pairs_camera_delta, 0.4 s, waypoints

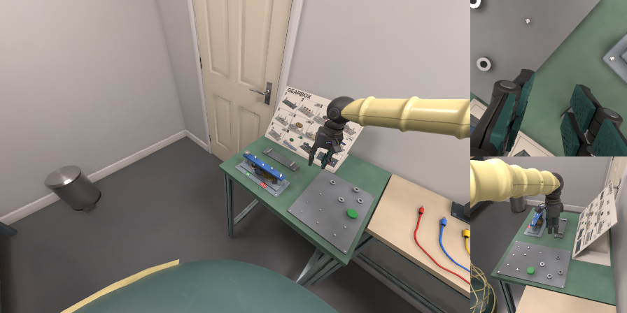R 341 16 733, -1 72 70, -94 -24 24, 38. Camera 640, 0 -73 -69

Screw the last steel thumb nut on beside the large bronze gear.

position x=+136 y=+56 z=-13 rotation rx=-0.1 ry=-13.1 rz=-13.3
